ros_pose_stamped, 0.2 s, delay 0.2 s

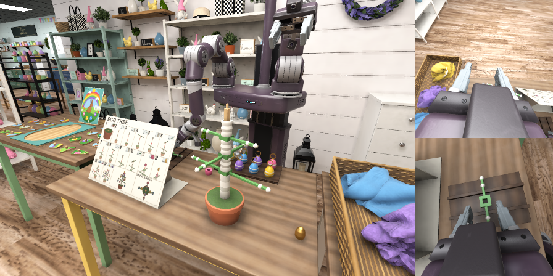R 384 -234 832, 25 -59 -76, -92 -39 -1, 56. L 445 364 1308, 81 27 -52, 28 -96 -6, 56. Base. Camera 934 618 1269, -63 -68 -36, -73 68 -1
right_pose: {position: {x: 0.3840, y: -0.2339, z: 0.8317}, orientation: {x: 0.781, y: -0.521, z: 0.287, w: 0.188}}
right_gripper: {position: 0.0561}
left_pose: {position: {x: 0.4447, y: 0.3645, z: 1.3081}, orientation: {x: -0.864, y: -0.108, z: -0.482, w: 0.097}}
left_gripper: {position: 0.0557}
base: {forward: 0.0000, left: 0.0000, turn_left: 0.000}

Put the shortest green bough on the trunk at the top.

right_pose: {position: {x: 0.3839, y: -0.2337, z: 0.8318}, orientation: {x: 0.782, y: -0.521, z: 0.287, w: 0.188}}
left_pose: {position: {x: 0.3836, y: 0.3991, z: 1.2604}, orientation: {x: -0.885, y: -0.170, z: -0.423, w: 0.097}}
base: {forward: 0.0001, left: 0.0001, turn_left: 0.000}
